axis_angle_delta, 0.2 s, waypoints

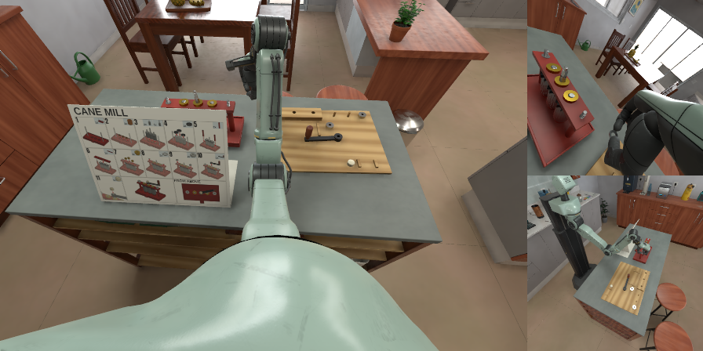R 723 180 178, 0 0 -100, 86 51 0, 4, tips 22 39 129, 25 70 131, 8 53 79, -14 51 70. Base. Head 11 56. Camera 100 14 633, 55 11 -83, 19 -98 0

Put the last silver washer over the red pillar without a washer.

position: -1.8 6.1 0.1; rotation: 0.06 0.01 1.00 7.5; gripper: 0.0; thumb: 0.0 0.3 -0.1; index: 0.1 -0.4 -0.1; middle: 0.0 0.0 0.1; ring: 0.0 -0.1 0.1
base: 0.0 0.0 0.0
head: -0.4 -0.1
